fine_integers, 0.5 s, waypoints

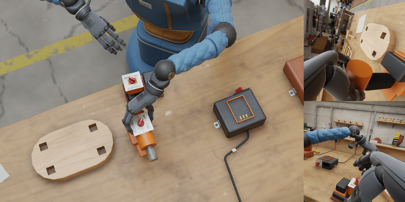R 532 -1 219, -14 60 -79, 66 65 38, 96, tips 17 -11 123, 29 103 124, 6 104 125, -18 104 121. L 804 218 187, 48 29 -83, -64 76 -11, 51, tips 18 -16 124, 27 -84 126, 6 -83 124, -16 -87 121. Camera 1310 563 1733, -35 -20 -91, -40 92 -5
53166,-115,21870,-8966,-25165,-7763,9600,1676,-1071,12251,2878,10335,12442,560,10425,12479,-1770,10389,12131,80382,21752,18718,-9192,23807,1369,5132,1756,-1569,12361,2691,-8395,12582,560,-8307,12441,-1613,-8653,12118

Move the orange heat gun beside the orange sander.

53129,-45,21874,-8969,-25168,-7755,9600,1695,-986,12294,2868,10336,12463,560,10362,12438,-1795,10355,12131,72989,25756,19066,-1978,25022,-813,3587,1594,-5079,11358,2841,-7703,12579,560,-6145,11944,-1515,-7959,12086
